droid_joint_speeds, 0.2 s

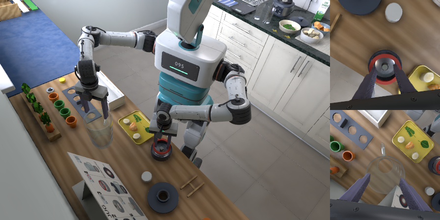R joints 109 37 -95 82 104 -99 -147, 517 -218 1086, 0 0 -100, -21 98 0, 86. L joints 107 23 -116 108 -80 68 -77, 401 77 917, 0 0 -100, 40 -91 0, 49. Torso joints 388. Base. Camera 1007 375 1939, -60 -30 -75, -51 86 7

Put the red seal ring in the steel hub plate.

[-0.02, 0.01, 0.00, 0.01, -0.01, 0.02, 0.00, 0.33, -0.01, -0.01, 0.00, -0.01, -0.01, -0.01, 0.00, 0.58, 0.000, 0.000, 0.000, 0.00]
